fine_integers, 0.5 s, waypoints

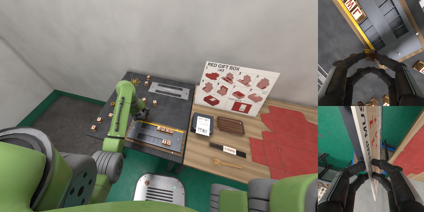R -17 -673 1117, -10 -36 -93, 98 13 -16, 0, tips 19 -7 146, 18 7 146, -18 7 146, -18 -6 146. L 465 167 904, 8 -16 -98, -70 70 -16, 19, tips 18 14 147, 18 -20 147, -18 -5 142, -18 6 142. Base. Head 8 55. Camera 104 7 1551, 57 8 -82, 14 -99 0
-1658,-67274,111662,18993,22419,-5169,0,1892,-664,14556,1842,719,14593,-1842,732,14591,-1842,-633,14575,46511,16714,90447,-11918,28830,-2736,1875,1841,1435,14667,1842,-2040,14725,-1842,-550,14234,-1842,609,14233,0,0,0,1403,9587

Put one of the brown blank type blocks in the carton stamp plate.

-1851,-67182,111876,18963,22455,-5297,54,1921,1819,13060,1842,-2895,12186,-1942,-2764,12296,-1942,3071,11774,41940,10293,87973,-20853,24131,-4890,477,1846,7,14095,1842,363,13724,-1842,308,13827,-1842,-219,13818,0,2,1,1403,9587
